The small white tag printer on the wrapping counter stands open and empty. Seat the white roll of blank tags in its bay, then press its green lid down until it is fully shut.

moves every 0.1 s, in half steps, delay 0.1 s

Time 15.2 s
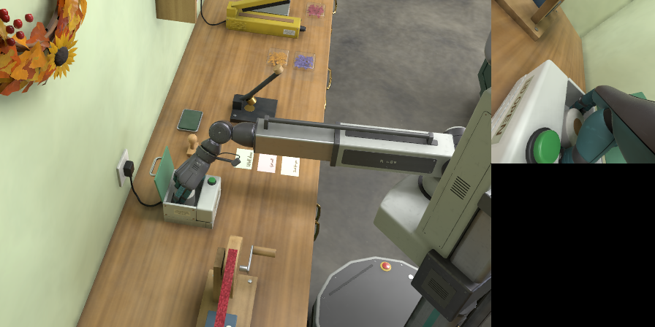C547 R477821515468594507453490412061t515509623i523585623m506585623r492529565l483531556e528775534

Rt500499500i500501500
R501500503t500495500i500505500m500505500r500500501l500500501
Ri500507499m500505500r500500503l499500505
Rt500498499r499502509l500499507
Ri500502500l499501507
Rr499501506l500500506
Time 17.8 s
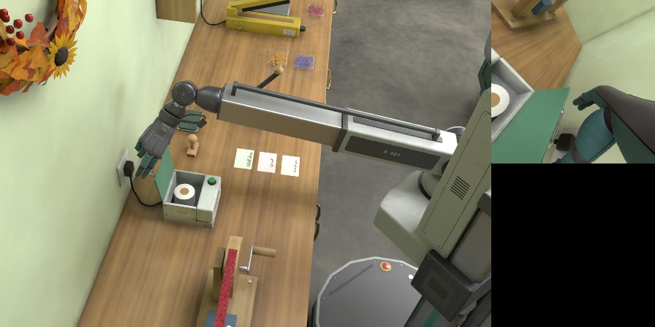C547 R452790519459590513471500404093t515490622i524604619m506605623r492531578l482532570e502747537

hold
hold
R524492498
R549488495499498497500
R567490493498496495500
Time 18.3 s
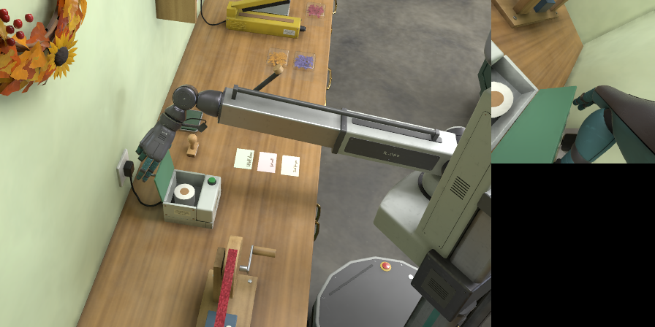C547 R453792518458590513471500404093t515490622i524604619m506605623r492531578l482532570e504749537

R576498492498496493500
R577510492498496493500
R574522491498496493500
R565538492496494492500
R556550493497494490500
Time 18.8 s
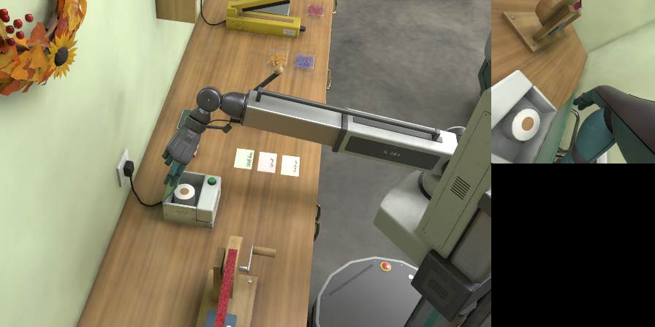C547 R473793515463592510474500403093t515490622i524604619m506605623r492531578l482532570e521750535

R542552496499496491500
R528548500498496493500
R516540502
R508532503499498497500
R504530501
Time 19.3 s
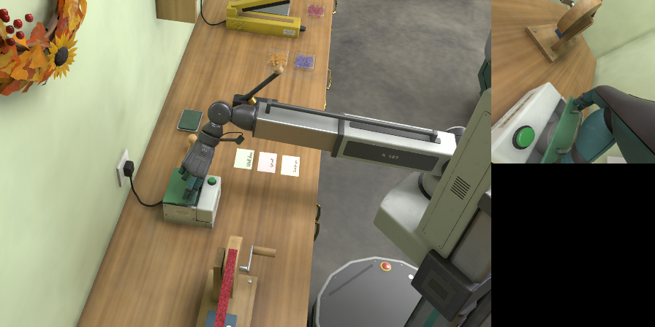C547 R484807514468594507478500402093t515490622i524604619m506605623r492531578l482532570e527760535

R501526503
R500522504
Rt504502501
R498514506499498497500t506503501
Rt507503501i502500500
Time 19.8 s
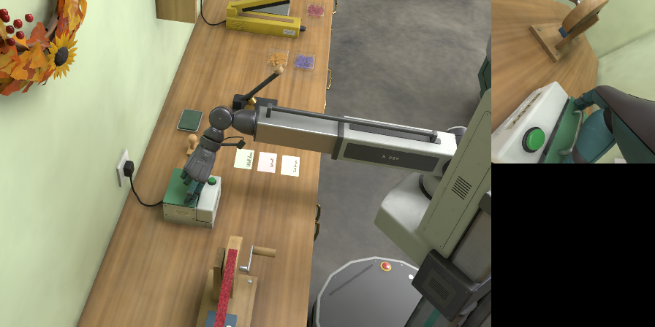C547 R485810513468595507478500402093t511488621i523604619m505605623r492531578l482532570e527764535

Rt507504501
R499512504t508504501m502499500
R499496504
R501476503t509504501i502499500
R504450501497500501500
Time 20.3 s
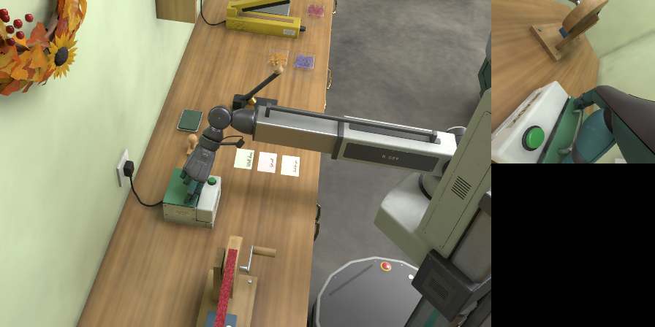C547 R484810514469595508479501402093t514490622i524604619m507605623r492531578l482532570e527763535

R510430502t499500500i500499500m499500500
R523424500499502502500t496498500i499500500
R537424497500504504500t495498500
R547434494500506504500
R549448495500506504500
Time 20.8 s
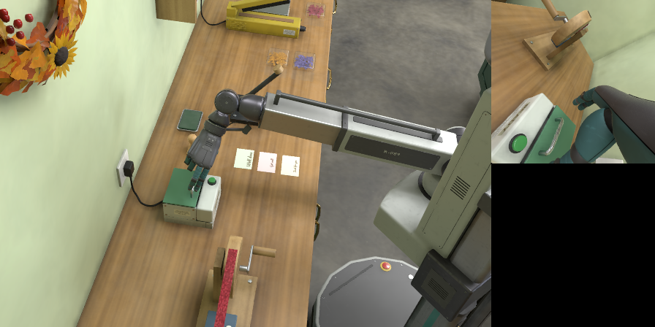C547 R489792513467594508478500403093t516490622i524603619m506605623r492531578l482532570e533748534

R542460496500504504500
R533470497
R517484500500502500500
R506496502
R501500503500500500500
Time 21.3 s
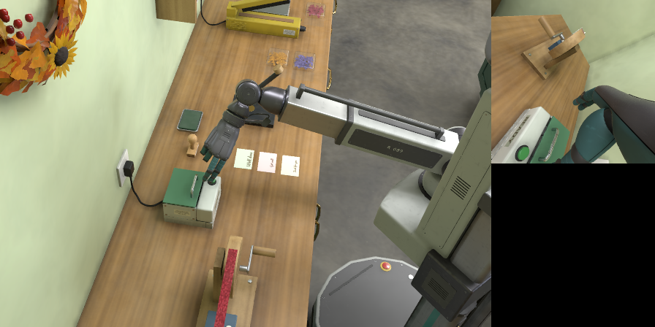C547 R499782511465593510474500403093t515490622i524603619m506605623r492531578l482532570e545740531

hold
hold
hold
hold
hold
